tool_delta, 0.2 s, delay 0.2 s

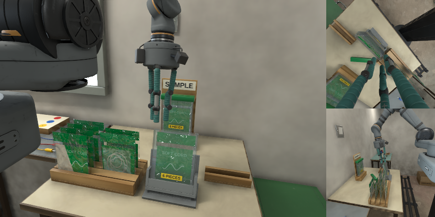R -8 216 573, -3 98 -18, -23 -19 -96, 29. Camera 1233, 1 32 95, 100 -2 0

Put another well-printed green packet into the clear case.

R408519507513498500500
